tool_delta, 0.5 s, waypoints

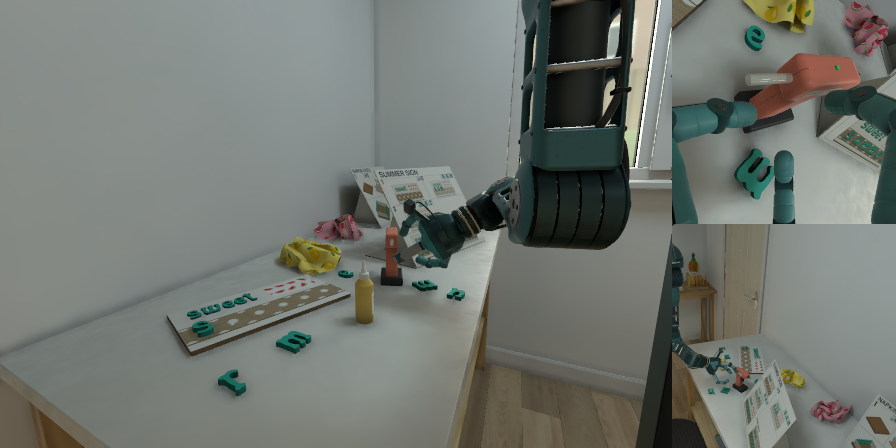R 154 203 702, -46 51 73, 76 -20 62, 58, tips 0 -33 139, 40 23 146, -29 17 139. Base. Camera 287, -1 19 98, 100 3 0

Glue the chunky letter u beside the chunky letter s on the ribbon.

R451513470489447556493t500501498i494496500m503498497 B500500500
